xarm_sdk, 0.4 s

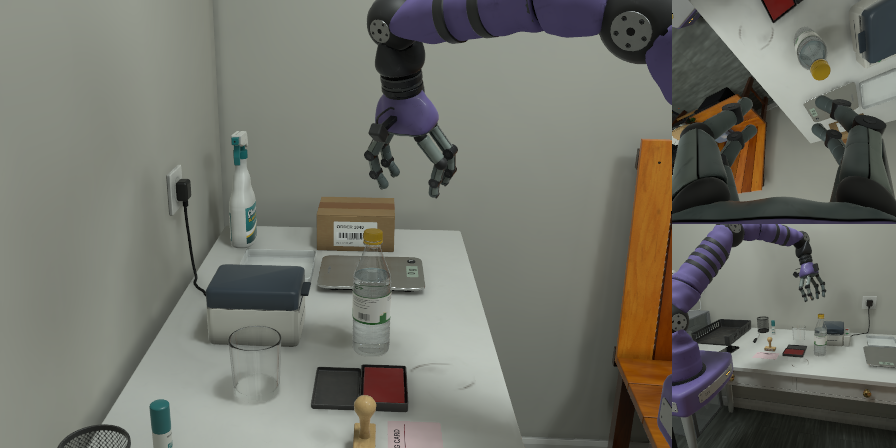R 428 483 313, 27 -14 -95, 49 87 1, 70, tips 18 -43 146, 18 43 147, -18 42 147, -18 -43 147. Camera -657 536 614, 94 6 -33, 6 -100 0
arm.set_servo_cartesian([428.1, 483.1, 312.7, 179.6, 18.0, 150.8])
arm.set_gripper_position(472)
arm.move_thumb(18.4, -42.8, 146.3)
arm.move_index(18.4, 43.2, 147.0)
arm.move_middle(-18.4, 42.4, 146.6)
arm.move_ring(-18.4, -42.9, 146.6)

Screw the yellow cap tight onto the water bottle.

arm.set_servo_cartesian([422.2, 474.9, 320.6, 179.9, 18.0, 150.8])
arm.move_index(18.4, 43.7, 146.8)
arm.move_middle(-18.4, 43.1, 146.6)
arm.move_ring(-18.4, -43.4, 146.6)
